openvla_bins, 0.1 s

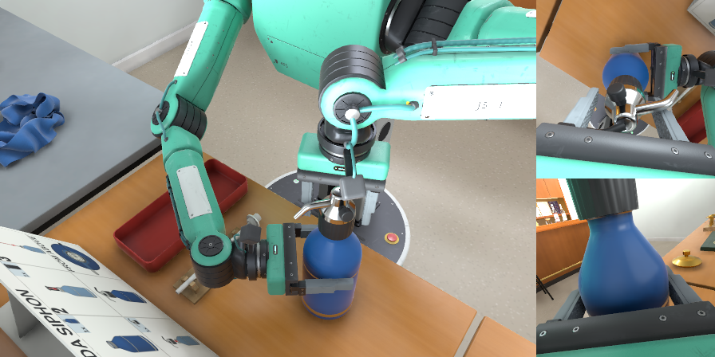R 119 128 701, 100 -3 -2, 1 71 -70, 91. L 99 46 618, 4 70 71, -97 -14 19, 72. Camera 722, -3 -70 -71

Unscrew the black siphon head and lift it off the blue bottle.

128 128 128 128 128 128 190 128 118 118 128 128 128 167
